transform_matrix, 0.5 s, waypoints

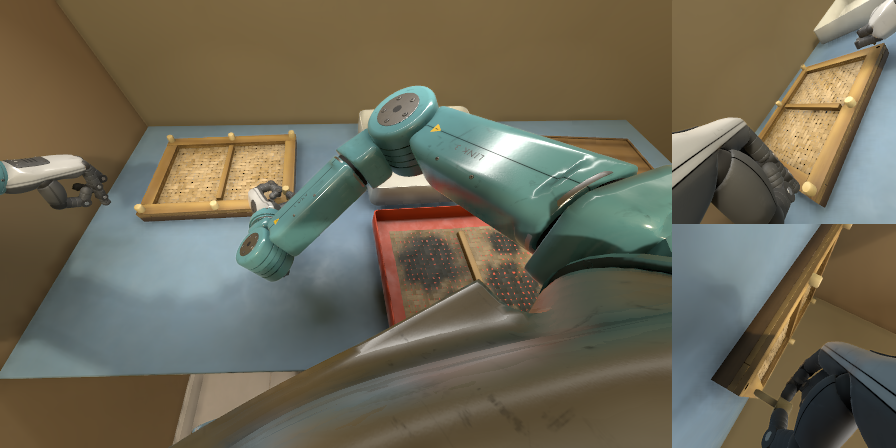R 526 -95 73, 53 -78 -34, 83 56 0, 5, tips 18 32 106, 18 59 108, 6 45 63. L 620 255 117, 5 -7 -100, -64 76 -8, 0, tips 21 -44 80, 17 -46 124, 6 -44 75. Base. Head -26 57. Camera 137 -30 513, 49 -23 -84, -44 -90 0
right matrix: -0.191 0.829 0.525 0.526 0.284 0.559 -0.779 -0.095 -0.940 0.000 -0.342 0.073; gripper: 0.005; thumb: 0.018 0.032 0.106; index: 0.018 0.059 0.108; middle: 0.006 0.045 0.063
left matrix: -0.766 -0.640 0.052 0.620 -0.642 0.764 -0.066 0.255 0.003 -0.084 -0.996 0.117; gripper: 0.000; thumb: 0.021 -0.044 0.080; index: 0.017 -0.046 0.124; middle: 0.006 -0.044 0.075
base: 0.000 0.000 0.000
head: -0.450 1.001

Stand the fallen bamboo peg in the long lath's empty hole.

right matrix: -0.236 0.828 0.509 0.524 0.262 0.558 -0.787 -0.091 -0.936 -0.053 -0.349 0.067; gripper: 0.000; thumb: 0.017 0.034 0.104; index: 0.019 0.054 0.105
left thumb: 0.022 -0.044 0.080; index: 0.017 -0.047 0.125; middle: 0.006 -0.044 0.074
